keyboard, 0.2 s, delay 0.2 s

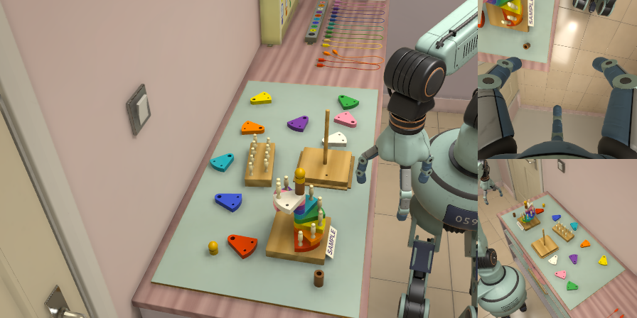R 261 663 722, 0 100 0, 83 0 -56, 120, tips 0 -68 146, 59 34 147, -59 34 147. Base. Camera 978, -4 62 79, 100 7 0

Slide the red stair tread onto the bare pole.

> a47 f23 s2 e21 x31 thumb 0 5 0 index -6 -4 0 middle 6 -4 0
